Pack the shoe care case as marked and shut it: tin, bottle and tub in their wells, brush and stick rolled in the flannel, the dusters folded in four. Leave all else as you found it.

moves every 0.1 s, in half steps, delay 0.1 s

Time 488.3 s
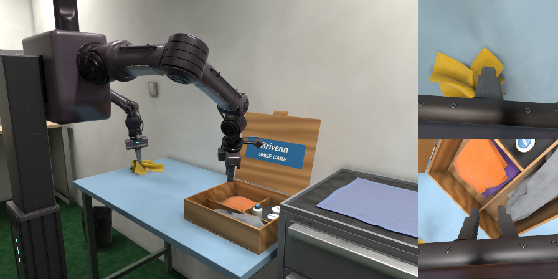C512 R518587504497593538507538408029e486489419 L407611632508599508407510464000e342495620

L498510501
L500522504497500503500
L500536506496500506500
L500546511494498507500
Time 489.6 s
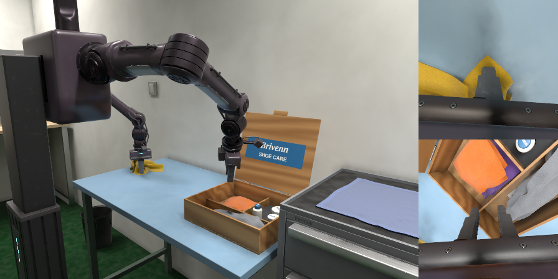C512 R518587504497593538507538408029e486489419 L407627636500600500407500463000e356506618

hold
L496500502
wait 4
L497500499
L497502499
L497504499
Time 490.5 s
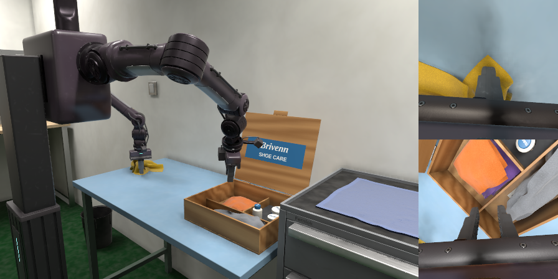C512 R518587504497593538507538408029e486489419 L407628636500600500407500463000e356506618

L498504494500504500500
L501504487500510500500
L504504477500516500500
L504502468500522500500
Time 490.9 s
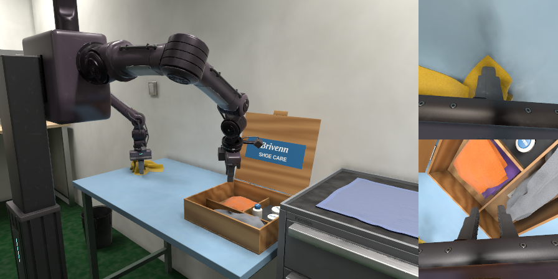C512 R518587504497593538507538408029e486489419 L408628634500600500405500470000e356506618

L504504462500528500500
L504504457500530500500
L504504455500532500500
L500504457498532501500
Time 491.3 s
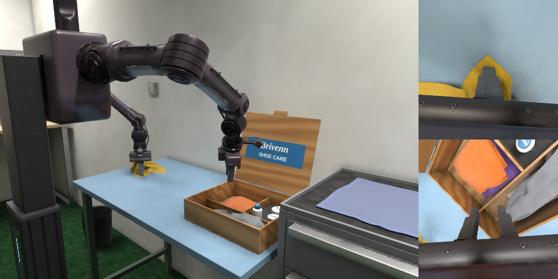C512 R518587504497593538507538408029e486489419 L410628627500600501401500488000e357505618

L498504458498532501500
L496504458500532500500
L494504459500532500500
L490504459500532500500
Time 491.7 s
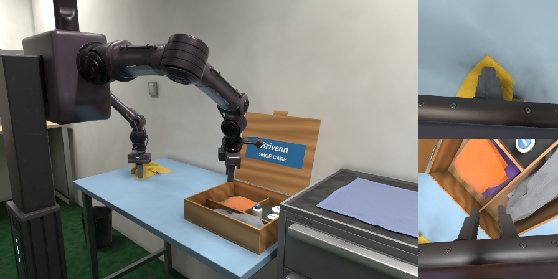C512 R518587503497593538507538408029e486489419 L410628618500600501401500512000e358504618

L487504458500534500500
L488504460500532500500
L485504458498532501500
L483504459498532501500
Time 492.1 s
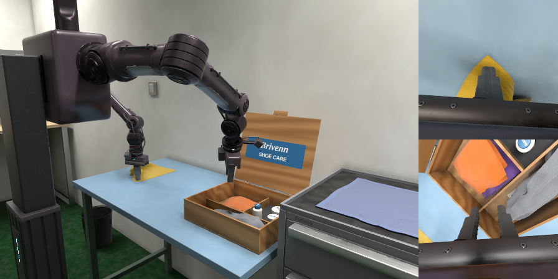C512 R518587503497593538507538408029e486489419 L408628610500600501407500536000e358503618

L481504458500532500500
L477504460500532500500
L473504459498530501500
L470504458500526500500
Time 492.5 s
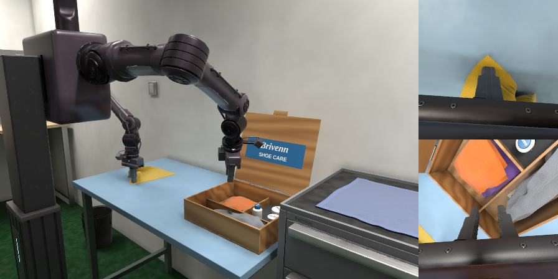C512 R518587503497593538507538408029e486489419 L405628601500600501418500557000e358502619

L467504455500522500500
L465504456498520501500
L465504456498520501500
L464504459500520500500
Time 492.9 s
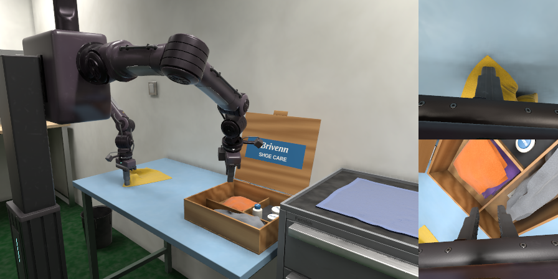C512 R518587503497593538507538408029e486489419 L399628592500600500429500570000e357502619

L462504459500520500500
L462504459500520500500
L460504460500516500500
L460504460
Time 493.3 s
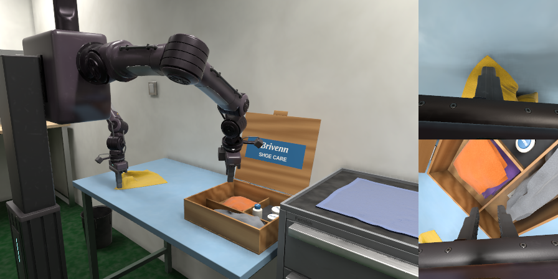C512 R518587503497593538507538408029e486489419 L392628583500600501440500580000e355502619

L460504460498504501500
L458504461498504501500
L458504461500504500500
L458504461
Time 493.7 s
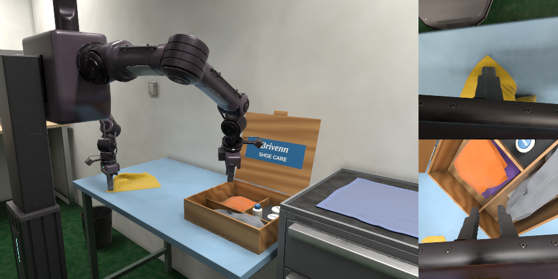C512 R518587503497593538507538408029e487489419 L383628574501600500443500582000e352505619

L462504464500502500500
L466504469500504500500
L472504473
L477504479
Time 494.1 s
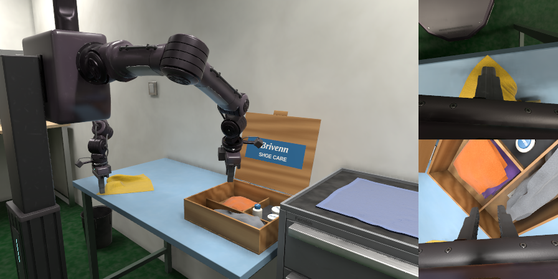C512 R518587503497593538507538408029e487489419 L377628568501600500445500583000e350507618

L484504487
hold
hold
hold
R488492503503494497503 L495494498500498500500
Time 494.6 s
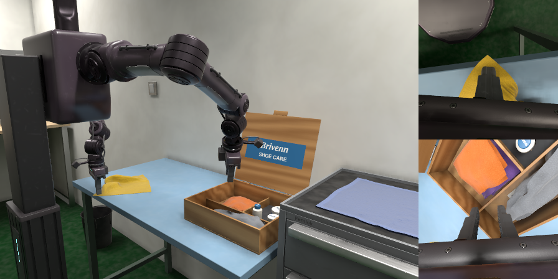C512 R518587503497593538507538408029e487489419 L375628565501600500445500583000e349508618

R480484508507488495500 L493486499500496500510e479496502
R472476511509482494500 L495474498500492500507e463498500
R469472515512476493505 L492468497498490501509e456496498
R466470516515472494500 L492466497500488500500e455498496
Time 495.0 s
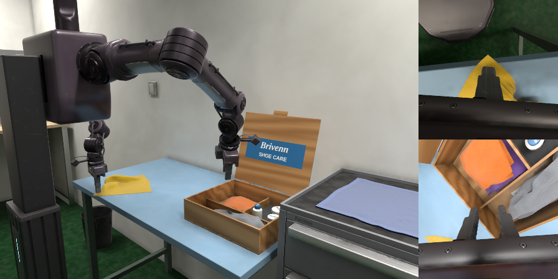C512 R514583506496591542519542411034e485483418 L375624565500600500441500581000e342507618

R464474517515472494500 L495466498500486500505e456502492
R466480516516472491500 L494472496500484500500e456504492
R467486515516472491500 L491480495501482497505e451506490
R469492515514476492500 L490486496501476493500e441502487
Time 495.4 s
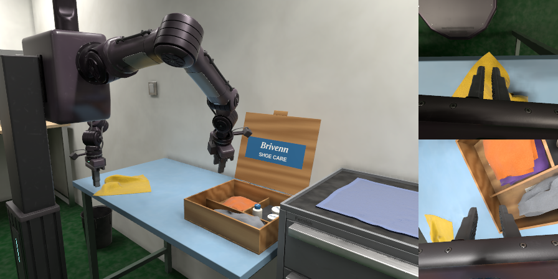C512 R508579509491586550537549421034e484479417 L374617564500600500433500575011e334507617

R471496514512480493503 L490490496499472487505e427494480
R473496513512482493500 L489490494500470485500e423494471
R472496511512482493500 L487490494501468487505e427492469
R474496511511482491500 L486492493501468487500e433490469
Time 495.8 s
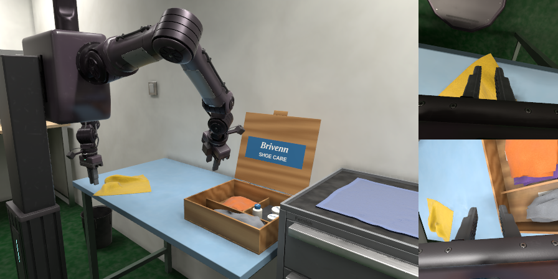C512 R502578512487582557553554434036e483477417 L372615563508600501420506559021e319507612

R476496510511482491500 L489492494501468487505e440488470
R476498510512482493500 L489492494501468487500e449488471
R477498512512484493500 L487494494502468484505e459488473
R477498512512482493500 L488496492502468484500e471494482
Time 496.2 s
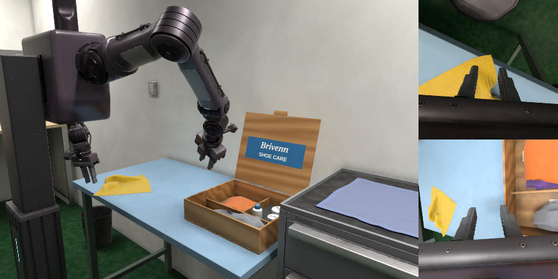C512 R496577515484577562565556448037e483476417 L369613562517598505408514538031e306504605

R476498510512482493500 L488496492501468487504e483504485
R476498510511482491500 L489496494501468487500e490512487
R477498512511482491503 L491498493502470484504e493520488
R475500512514482492500 L490504491501470482500
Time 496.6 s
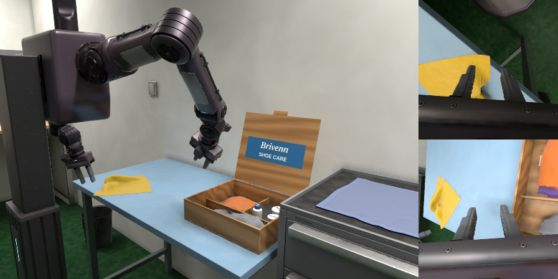C512 R491577518479572566575555464037e484478417 L366612560526596512404525512044e300506601

R475500512517480489500 L490508491503470481503
R476500510519480488500 L491510489503470481500e504550483
R476500510519480488500 L490514487503470481503e501554476
R475500512517480489500 L490518487503470481500
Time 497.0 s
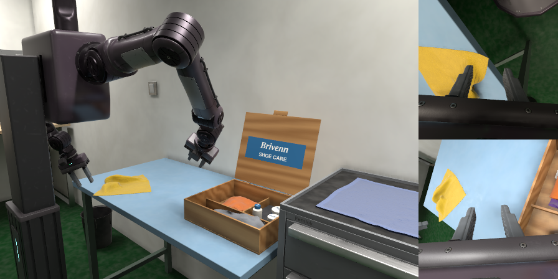C512 R486577520474565572584552483040e484480417 L364614558535591520408537491050e301516597

R475502512517480489500 L490520487503470480504
R477502512519480488500 L490524487503470480500e504554468
R479502511519480488500 L493524488501472482503e499548460
R477502512517480489500 L494522490501472482500e495544455
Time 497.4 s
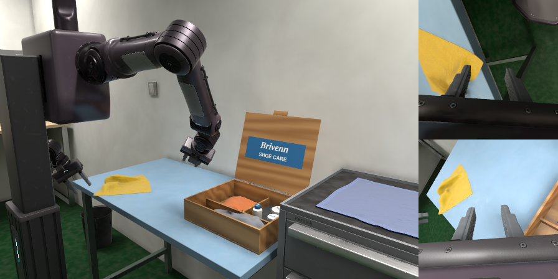C512 R481578523469558575589546501040e485483418 L363618555542586529417550474054e302525593

R477502512517480489500 L495520493503472481500e491540452
R477502512520480485500 L498518494505476481500e491534452
R477502513522482485500 L499516498505480481503e492528454
R477504513521482483500 L501516502508484482500e493524455
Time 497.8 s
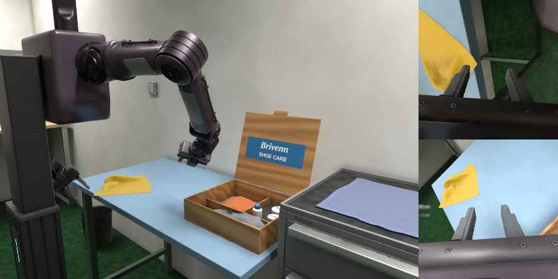C512 R476579526462549578591534524040e486490418 L362623553548578541434563458060e300535580

R479504513523482482500 L503514503510486481500e494524453
R479504513523482482500 L507514506510488481500e494522453
R477504513523484482500 L507514506510490483500e495520455
R481506512521486483500 L507512508508490484500e497516456
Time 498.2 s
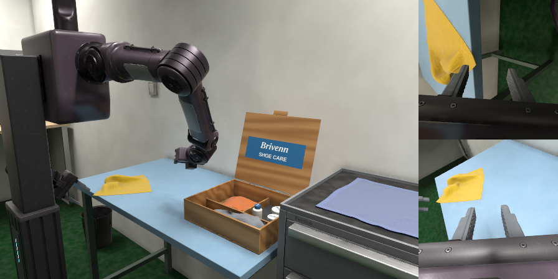C512 R472580529457541580590515541040e486497419 L364627554553567552449574457060e299540570

R483504511518486486500 L507510508507490484503e497514460
R488502507513490490500 L505508507506494489500e498510468
R491502506508492493500 L502506504504496494500e500506478
hold
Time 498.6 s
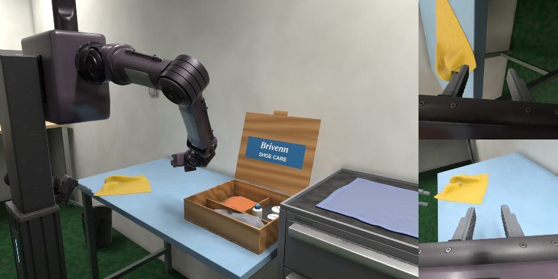C512 R469581531453535581587502549040e486501420 L365629556556559558458581458060e299542563

R496500502502500499500 L500500500
hold
hold
hold
